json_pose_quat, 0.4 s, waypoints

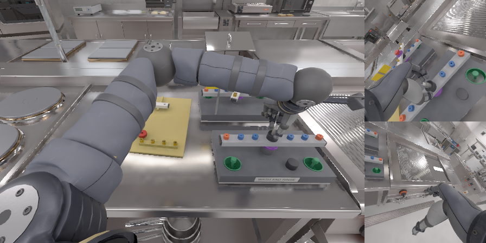R 458 -329 350, 0 0 -100, 100 0 0, 96, tips 15 -12 123, 21 106 124, 4 106 125, -13 107 122, -28 104 102. L 601 108 140, 0 0 -100, -90 -43 0, 35, tips 14 -21 124, 24 -71 126, 6 -71 126, -10 -42 56, -22 -42 51. Base. Head 41 39. Camera 114 56 500, 58 51 -64, 66 -75 0
{"right": {"position": [0.458, -0.329, 0.350], "rotation": [0.000, -0.707, -0.707, 0.000], "gripper": 0.096, "thumb": [0.015, -0.012, 0.123], "index": [0.021, 0.106, 0.124], "middle": [0.004, 0.106, 0.125], "ring": [-0.013, 0.107, 0.122], "little": [-0.028, 0.104, 0.102]}, "left": {"position": [0.601, 0.108, 0.140], "rotation": [0.001, 0.845, -0.535, 0.000], "gripper": 0.035, "thumb": [0.014, -0.021, 0.124], "index": [0.024, -0.071, 0.126], "middle": [0.006, -0.071, 0.126], "ring": [-0.010, -0.042, 0.056], "little": [-0.022, -0.042, 0.051]}, "base": [0.000, 0.000, 0.000], "head": [0.723, 0.689]}

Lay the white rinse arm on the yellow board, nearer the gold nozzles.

{"left": {"position": [0.601, 0.107, 0.157], "rotation": [0.001, 0.845, -0.535, -0.001], "gripper": 0.047, "thumb": [0.015, -0.015, 0.124], "index": [0.024, -0.078, 0.126], "middle": [0.006, -0.078, 0.125], "ring": [-0.010, -0.041, 0.064], "little": [-0.022, -0.040, 0.057]}}
